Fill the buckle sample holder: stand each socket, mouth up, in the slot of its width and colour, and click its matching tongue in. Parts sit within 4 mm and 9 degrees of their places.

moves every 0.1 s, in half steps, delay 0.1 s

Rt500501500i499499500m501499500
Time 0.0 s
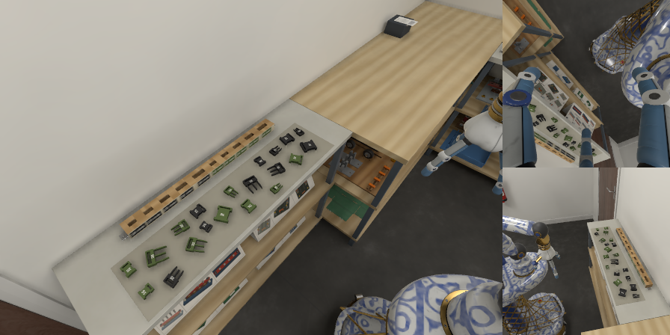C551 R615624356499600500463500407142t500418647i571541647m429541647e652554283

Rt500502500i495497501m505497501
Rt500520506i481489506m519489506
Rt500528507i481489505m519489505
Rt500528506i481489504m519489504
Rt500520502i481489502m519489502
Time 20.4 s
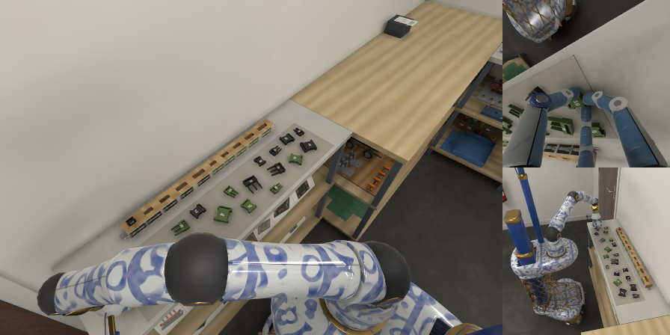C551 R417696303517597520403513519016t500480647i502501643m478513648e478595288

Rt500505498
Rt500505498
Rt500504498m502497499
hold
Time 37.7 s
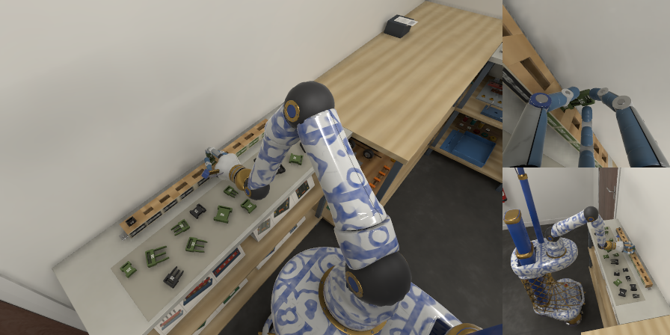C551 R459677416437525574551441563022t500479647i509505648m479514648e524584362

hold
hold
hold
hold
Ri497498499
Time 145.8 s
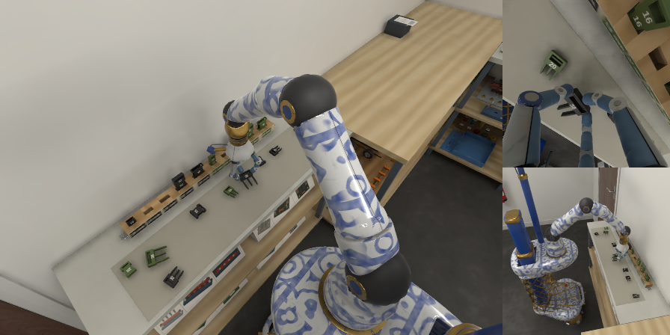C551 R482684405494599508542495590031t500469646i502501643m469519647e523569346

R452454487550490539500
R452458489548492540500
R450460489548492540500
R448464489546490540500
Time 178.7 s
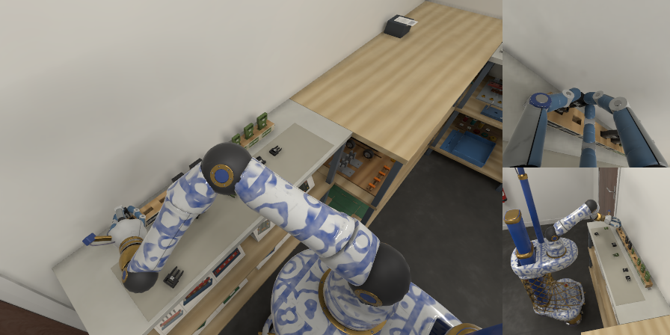C551 R401673356449530581569458559015t500482646i504503644m483517651e485598334

R502508500502506502500
R502510500
R500510500
R500510500
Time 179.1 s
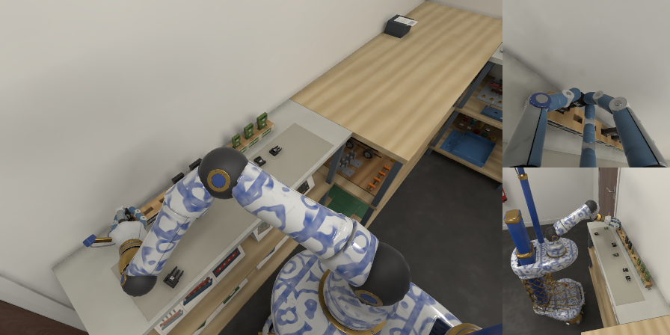C551 R402674356452528583571457556015t500482646i504503644m483517651e483600333

R500510500
R502510500
R502512500
R500514500t500499501
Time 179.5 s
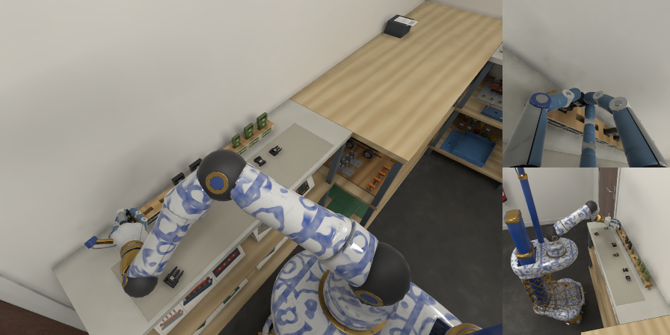C551 R402676356452528583571457556015t500482645i504503645m484517650e483602333

R500516500t500498502i498498498
R500518500500500498500m501500500
R500498500500500500500i494497497m502500500
R498494502m502500500
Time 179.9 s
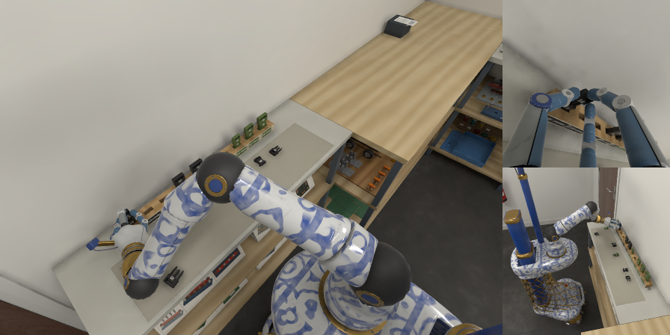C551 R402678356452527583571457555021t500480647i513506648m485516650e482602333

Rt500501500
Rt500501499m502499500
hold
Rt500501499i496498498m502499500
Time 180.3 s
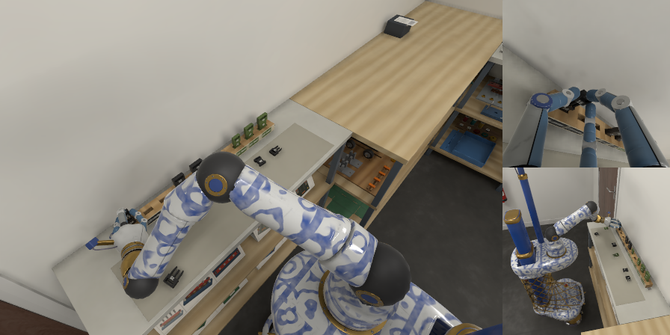C551 R402677356452527583571457556018t500481647i509504646m486517651e482602333

R500502500500500498500
Rm502499500
R500500500t500502499
Ri496498498m502499500
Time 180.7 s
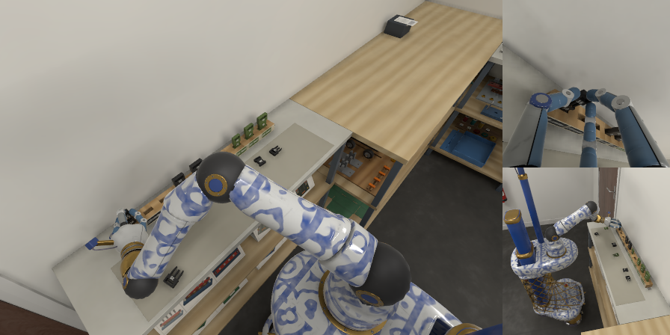C551 R402677356452528583571457555017t500481647i509504646m487517651e482602333

hold
Rt500502500
hold
hold
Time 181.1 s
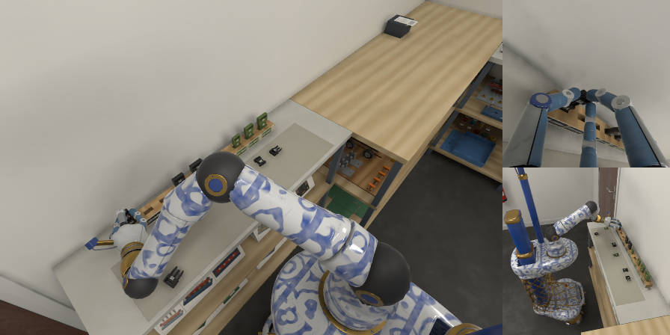C551 R402677356452528583571457556017t500481646i509504646m487517651e482602333

R502504502
R502510502
R500514502
R500516500t500499500
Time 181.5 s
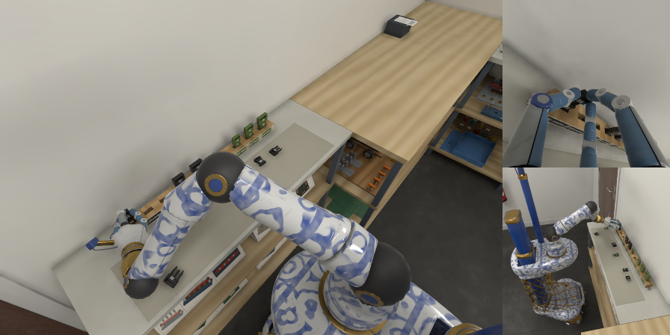C551 R402678356452528583571457556017t500482647i510504647m487517651e482602333

R500518500t500498500i495497498m500500501
R500518502t500497500m502499500
R498520502t500499500i491496496
R500518502t500501500
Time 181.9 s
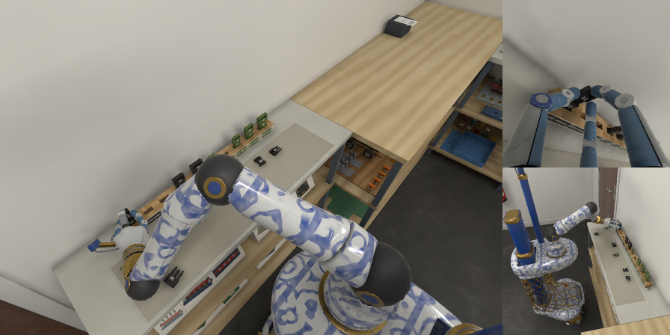C551 R402680356452527583571457555025t500479647i519508650m489517652e481604333

R500516500
Ri490496497
hold
hold
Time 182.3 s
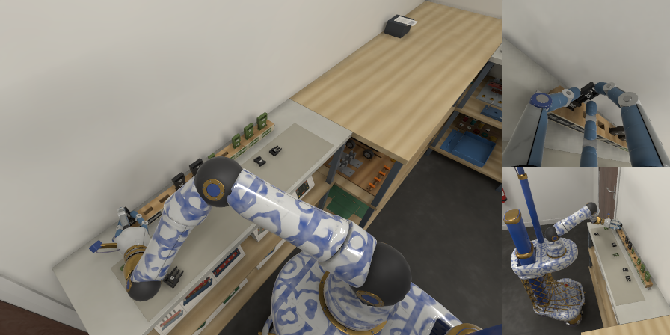C551 R402681356452527583571457555027t500481647i525510651m490516651e481605333

hold
hold
R500498500
R500492500
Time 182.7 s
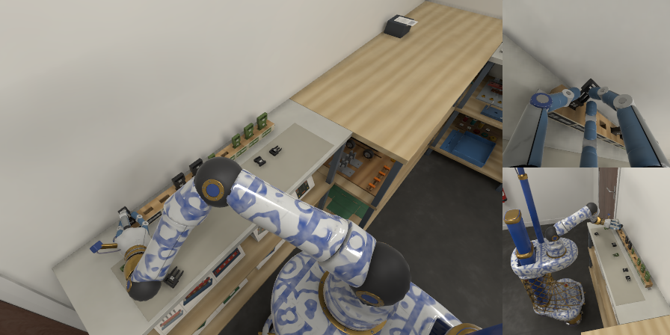C551 R402682356452528583571457556019t500481647i513506648m490516651e481605333

R500488498
R500494498
R500504500
R500510500
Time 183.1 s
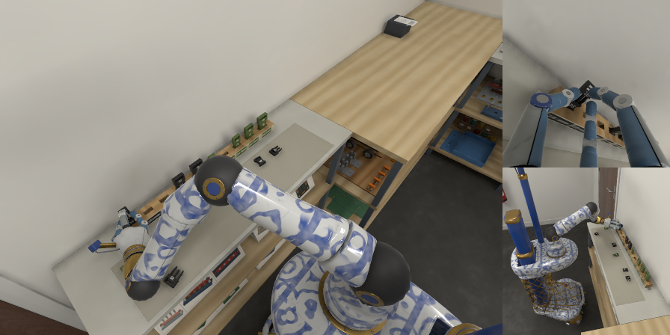C551 R402681356452528583571457556019t500481647i513506648m490516651e481605333

R500510500
R500506500
R500504500
R500504500
